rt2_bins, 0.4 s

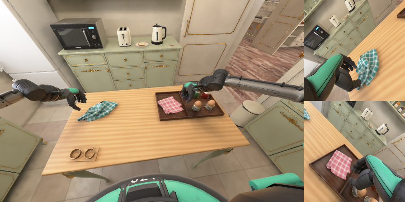R 464 -264 147, -1 0 -100, 98 20 -1, 21, tips 15 29 124, 21 64 125, 4 64 126, -12 65 121, -28 67 109. L 498 320 146, -1 0 -100, -98 19 1, 37, tips 15 -21 124, 21 -72 125, 4 -73 125, -12 -73 121, -28 -75 109. Base. Head -8 46. Camera 89 -11 567, 67 -10 -74, -14 -99 0

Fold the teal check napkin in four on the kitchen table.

0 128 128 128 128 128 128 201 128 128 128 128 128 128 128 128 128 128 128 128 128 128 128 150 132 95 128 129 171 148 128 128 128 128 128 128 128 128 128 128 128 128 128 128 128 128 128 128 128 128
